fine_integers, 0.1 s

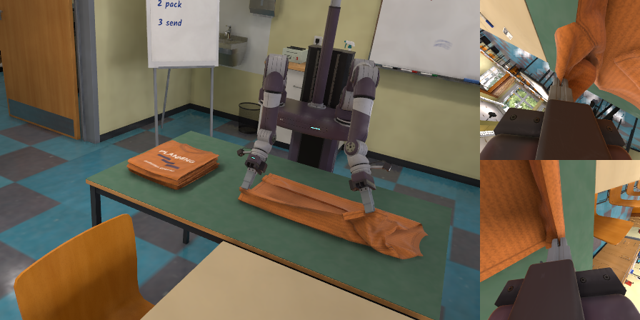R 547 -56 68, 66 0 -75, 75 0 66, 4. L 572 417 150, 55 49 -67, -83 27 -49, 4. Base. Camera 1861 523 820, -83 -39 -41, -46 88 10
54707,-5643,6771,18069,18004,6716,384,57210,41671,15045,-15211,17372,40,374,0,0,0

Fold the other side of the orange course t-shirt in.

55699,-5583,6473,18069,18004,6719,637,59374,41694,14518,-14574,18078,-556,536,-14,9,0
